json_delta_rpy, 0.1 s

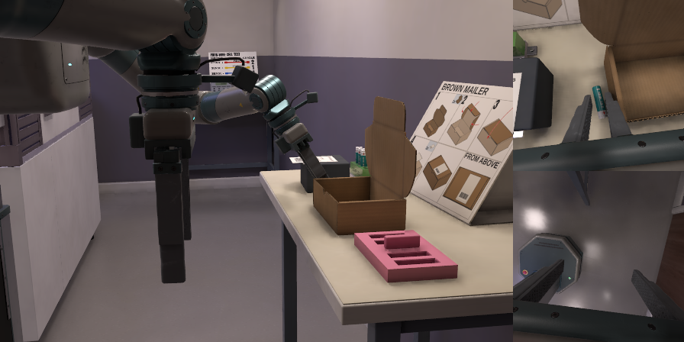R 322 -411 127, 0 0 -100, 0 -100 0, 128. L 624 239 38, 53 -9 -84, 3 -99 12, 25. Base. Camera 375 -1050 350, 6 98 -20, 100 -7 -2

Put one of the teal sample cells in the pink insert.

{"left": {"position": {"x": 0.0, "y": -0.6, "z": -3.1}, "rotation": {"roll": 0.0, "pitch": 0.0, "yaw": -0.2}}}
